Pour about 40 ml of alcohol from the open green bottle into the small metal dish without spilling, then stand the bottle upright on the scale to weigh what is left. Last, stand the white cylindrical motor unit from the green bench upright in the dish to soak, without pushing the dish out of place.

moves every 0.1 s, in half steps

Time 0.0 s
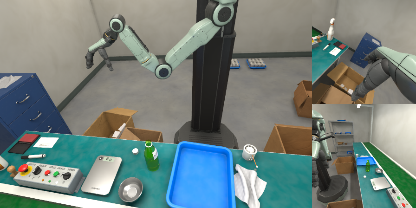C538 R410601475486599492404489525115t519487648i527625649m505626650r484626645e498618483

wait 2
Ri501500500m501500500r500488501
Ri502500500m502500500r500451492
Ri503500500m502500500r502429465
Rm502500500r503439437
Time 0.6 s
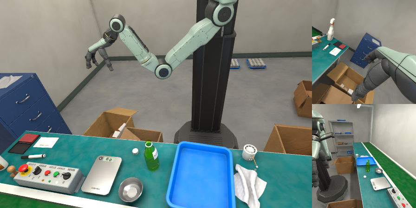C538 R410601475486599492404489525115t519487648i529625649m507626650r483578637e498618483

Rr503470444
hold
Rr500500491
R500500500i500499500r500500497
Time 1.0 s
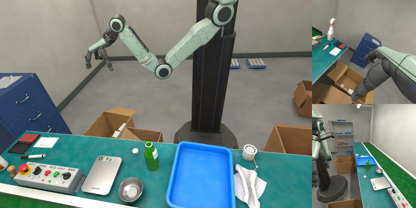C538 R410601475486599492404489525115t519487647i530625649m508626650r486548581e498618483

R503502497498500501500t500504501i500494501m500496500
R508506491494500502500t500507501i500491501m500493500
R518514478491500502500t500510501i500489500m500490500
R531524462487502503500t500506500i500496500m500489500
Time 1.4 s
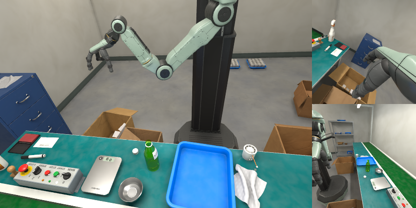C538 R412603473485598488404488526104t520494649i530615650m508619650r486548580e500621482

R542536444484500503500t500505500i500496500m500495500
R552544434483500504500t500504500m500496500
R555546429481500505500t500509501i500494500m500497500r500500499
R555546426481498505500t500502500i501500500m500498500r500501500
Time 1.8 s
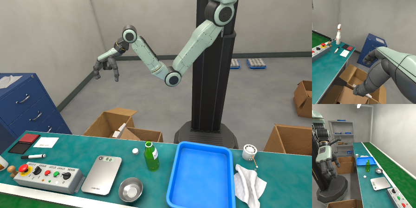C538 R423612458481595475405488528092t520501649i530611650m508612650r486548579e512632478

R557548427481498502500t500506500i500498500m500497500
R557548427480498501500t500498500i500502500m500501500r500500501
R555546429481498502500t500498500m500501500
R556546430481496502500i500501500
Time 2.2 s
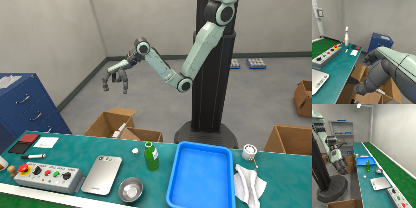C538 R435622441479590462405490528090t520502649i530611650m508611650r486548580e528642476

R558548429478496502500
R558546429478496502500
R561546429478496502500
R561546432478494502500
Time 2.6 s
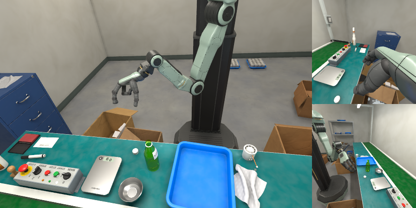C538 R449632424478583448404492527091t520501649i530611650m508612650r486548580e546650477

R561546432478494502500
R562544431477494501500
R563544432477494501500
R563546432477494501500
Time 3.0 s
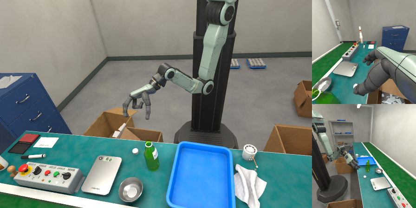C538 R463641408480573434403495524091t520501649i530611650m508612650r486548580e562654482

R563546432477492501500
R562544433476492499500
R554542437477492498500
R544538443482492500500
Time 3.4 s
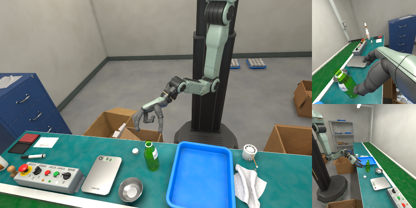C538 R476651393484560422402499519091t520501649i530611650m508612650r486548580e572656488

R528530456487496500500
R511520470
R503510485
R501504494
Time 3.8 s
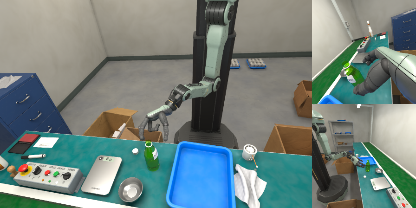C538 R480655385485556418402500518091t520501649i530611650m508612650r486548580e574656489

hold
hold
R496504495
R494510489
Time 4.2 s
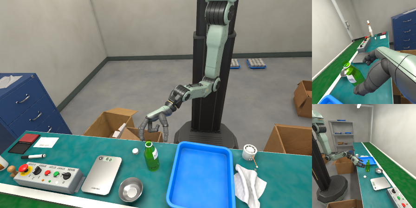C538 R480656385485556418402500517091t520501649i530611650m508612650r486548580e573656489

R492518481
R490526472i500499500m500498500
R488534463t500504500i500496500m500495500
R487536456t500507500
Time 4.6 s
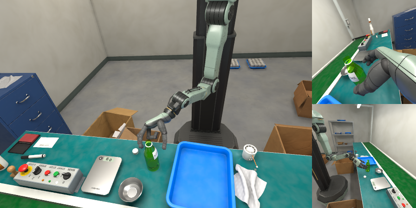C538 R477663377486556418401500517087t520503649i530609650m508608650r486548580e571655486

R490532459t500504500i500496500m500495500
R493528467t500504500i500495500m500494500
R494518477t500505500i500492500m500492500
R497510487t500509500i500490500m500490500
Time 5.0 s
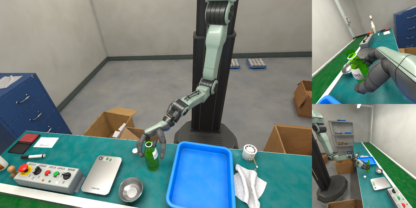C538 R476668371486556418402500517073t520509649i530602650m508601650r486548580e567655481

R499502493t500510500i500489500m500489500
Rt500510500i500489500m500489500
R500500500t500509500i500489500m500489500
Rt500499500i501500500m500499500
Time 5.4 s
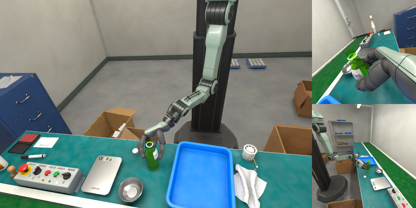C538 R475668370485556418402500517056t520516649i531590650m508592651r486548580e567655480

Rt500505499i500500499m500498498r500500498
Rt500512498i500499499m500496498r500500496
Rt500515498i499494499m500493498
Rt500512499r500500496
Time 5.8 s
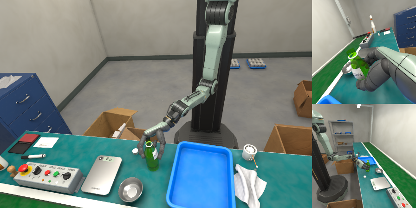C538 R476668370485556418402500517053t520519648i531590650m508592650r486548576e567655480

R500498500t500514498i499491499m500489498r500500497
R498488501t500514498r500500497
R497478500t501515498i500492499m500490498r500501497
R489472496507500505500r500501497
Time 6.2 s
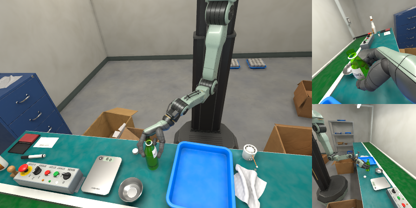C538 R475665370485556419402499517050t520519648i531587650m508589649r486549572e567655480

R481472492516500507500
R474478488525500511500r500501497
R472486484530502514500
R472494484533502515500
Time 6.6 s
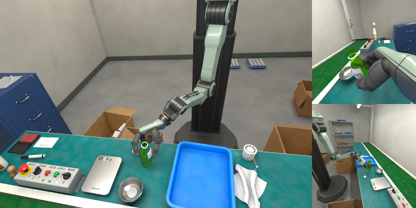C538 R469662368479570431402487517049t520520648i531587650m508589649r486550569e561653473

R470496486533502515500r500501498
R470496486533502515500
R470496486534502516500
R470496486534500516500
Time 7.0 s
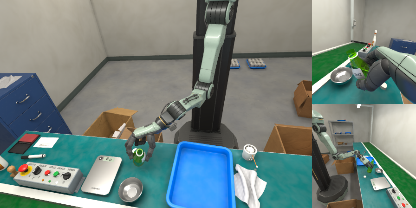C538 R462662366469582451405471512049t520520648i531587650m508589649r486551568e556649463

R471498487534500513500
R473498489534502513500
R473498489533502515500
R471498490533500515500
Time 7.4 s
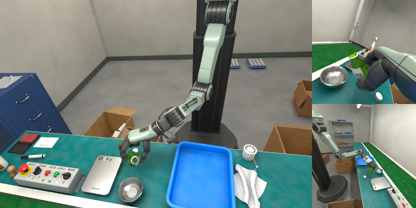C538 R455662364460588474409459504049t520520648i531587649m508589649r486551568e551645453

R471498490534500513500
R474500490534500513500
R475502492533500512500
R476506493533500512500
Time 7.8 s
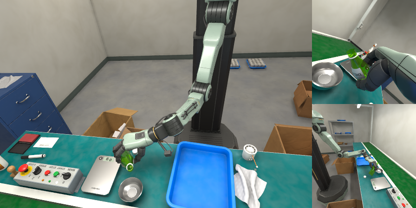C538 R448662363451587498413451492049t520520648i531587649m508589649r486551568e547639445

R476508493533500515500
R478512495533500515500
R481514495533498512500
R486518496530498511500
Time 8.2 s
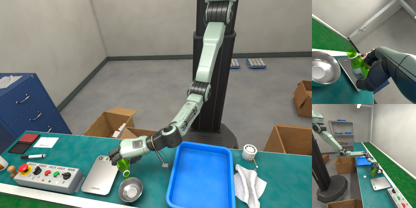C538 R443665363443580519418447478049t520520648i531587649m508589649r486551568e544634438

R490520498525500511500
R496518498516500507500
R500514500510500502500
hold
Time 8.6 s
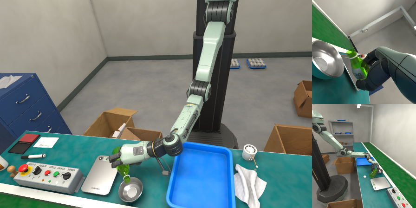C538 R442669363440575528421446472049t520520648i531587649m508589649r486551568e543630434

hold
Rt500516498i499493499m500491498r500501500
hold
hold
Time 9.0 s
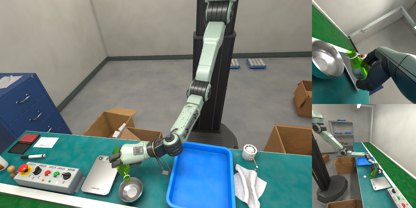C538 R442669363440575528420446472048t520520649i531586650m508588649r486552567e543630434

hold
hold
hold
hold
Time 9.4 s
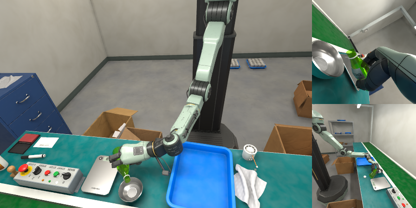C538 R442669363440575528420446472048t520520649i531586650m508588649r486552568e543630434

hold
hold
hold
R500498500504500502500
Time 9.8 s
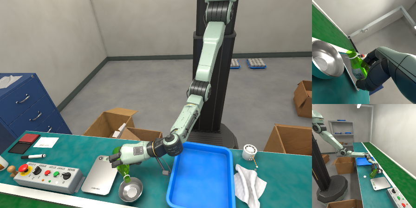C538 R442669363440574528421446472048t520520649i531586650m508588649r486552568e543630434

R499498498507500505500
R500502497512498505500
R502504496516498507500
R501496494518500509500
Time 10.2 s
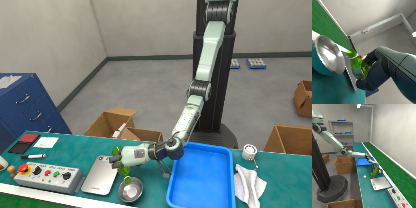C538 R442669363436568535424445466048t520520649i531586650m508588649r486552568e543629432

R502488493519500508500
R503490495514500504500
R500492497508500504500
R500496500
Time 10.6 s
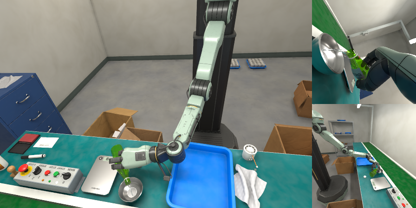C538 R442667362433562541426446461048t520520649i531586650m508588649r486552568e542625428

hold
hold
hold
hold
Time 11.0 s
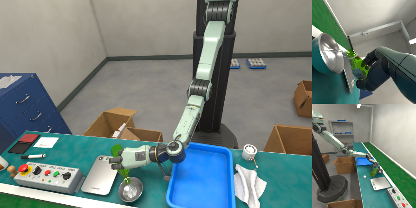C538 R442666362433562541426446461048t520520649i531586650m508588649r486552568e542625428

hold
hold
hold
hold
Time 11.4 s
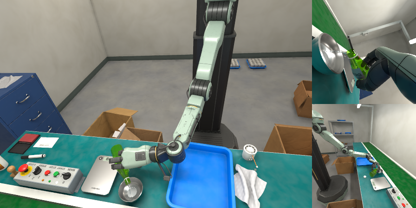C538 R442666362433562541426446461048t520520649i531586650m508588649r486552568e542625428

hold
hold
hold
hold
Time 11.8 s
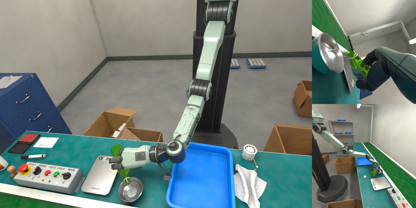C538 R442666362433562541426446461048t520520649i531586650m508588649r486552568e542625428

hold
hold
hold
hold
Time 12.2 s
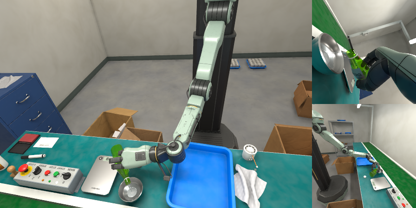C538 R442666362433562541426446461048t520520649i531586650m508588649r486552568e542625428

R500498500493500498500
R498496501486502496500
R494494502478506495500
R488490502469508494500
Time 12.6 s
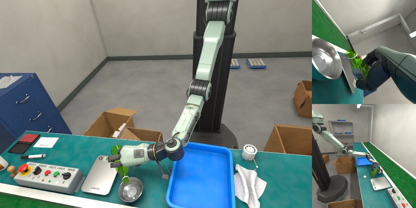C538 R441666362436569534423444470048t520520649i531586650m508588649r486552568e542626429

R486488501465508492500
R483486501464508491500
R480486501464508491500
R477488501465506492500
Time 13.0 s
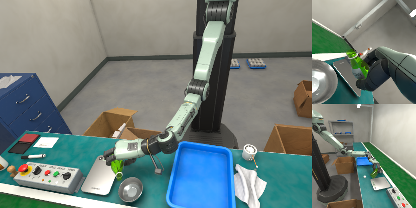C538 R437663361443580517418444491048t520520649i531586650m508588649r486552568e540627432

R476490499465506492500
R474490500465508492500
R474492500465508492500
R473494502465508492500
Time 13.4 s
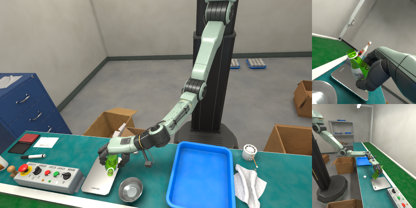C538 R431662361449586497415449511048t520520649i531586650m508588649r486552568e537627434

R472494500462508492500
R472494500462508492500
R472496500465506492500
R472498500465506492500
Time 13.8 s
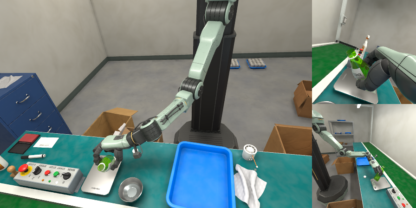C538 R425661360453585476413460529048t520520649i531586650m508588649r486552568e533627436

R473498502464506494500
R474498503465508495500
R476500502465508495500
R476500502464506494500
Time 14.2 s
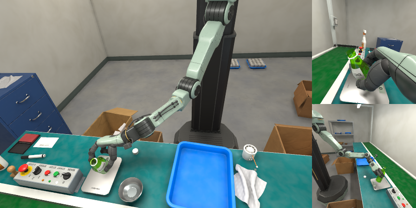C538 R419661359455577455413474543048t520520649i531586650m508588649r486552568e530627439

R477498503464506494500
R480496504462506495500
R483498504463506496500
R485500504466506497500
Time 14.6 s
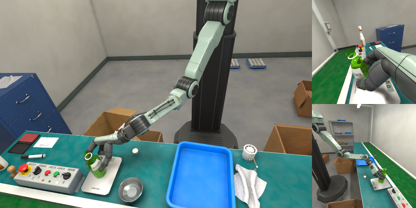C538 R415660359455564437415491552048t520520649i531586650m508588649r486552568e528628442

R488510505473504496500
R492518506483502498500
R497518503492500499500
R498514501
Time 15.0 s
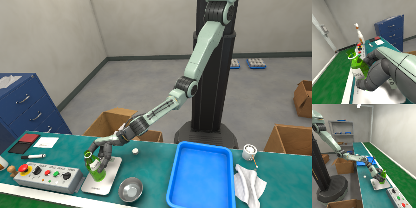C538 R413663359456557431415499553048t520520649i531586650m508588649r486552568e527630444

R501508502
R501502502
hold
hold
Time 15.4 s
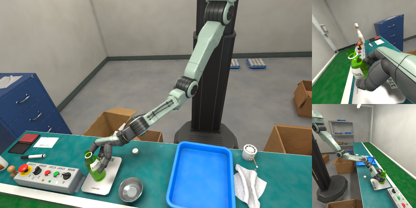C538 R413664359456557431415499553048t520520649i531586650m508588649r486552568e527630445

hold
hold
R500490500
R502478499503500500500
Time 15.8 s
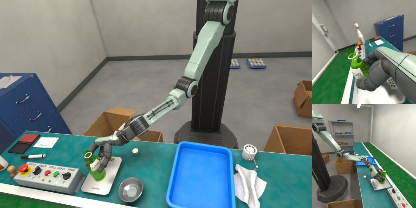C538 R413662359456557431415499553048t520520649i531586650m508588649r486552568e528630445

R506474498510498502500
R512478495518496503500
R516486494527496504500
R519496495532494507500
